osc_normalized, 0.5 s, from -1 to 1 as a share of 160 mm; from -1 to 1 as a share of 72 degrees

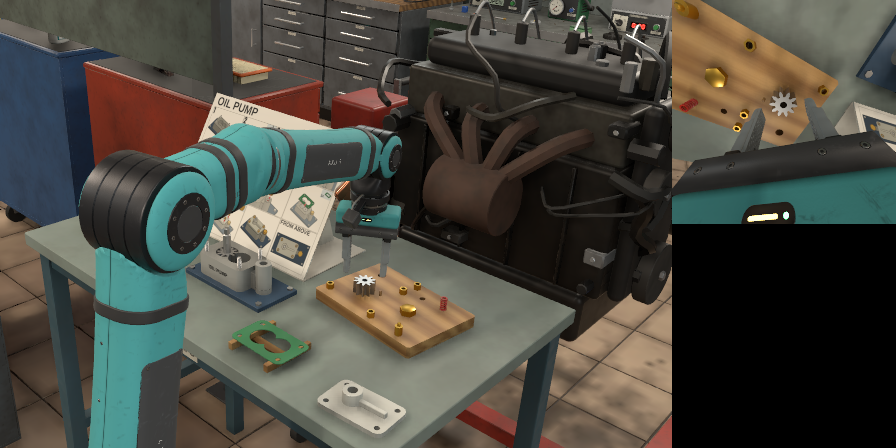R 672 167 915, 0 1 -100, -58 81 1, 57. Camera -257 -671 1583, 64 64 -42, 71 -70 4

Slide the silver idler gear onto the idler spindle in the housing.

[0.001, 0.003, -0.002, -0.002, -0.003, 0.000, -0.03]
